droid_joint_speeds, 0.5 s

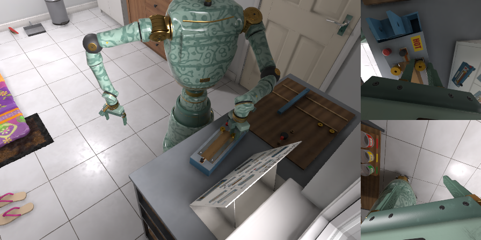R joints -24 85 -50 98 43 -17 88, 102 -523 682, 0 0 -100, -56 -83 0, 110. L joints 64 10 -65 76 95 -120 -164, 508 41 878, 0 0 -100, 99 15 0, 32. Torso joints 345. Base. Camera 1174 -427 1798, -65 19 -73, 24 97 3

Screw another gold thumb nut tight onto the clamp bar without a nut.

[0.00, 0.00, 0.00, 0.00, 0.00, 0.00, 0.00, 0.00, 0.06, 0.03, -0.10, 0.01, 0.04, 0.09, 2.14, 0.71, 0.000, 0.000, 0.000, 0.000]
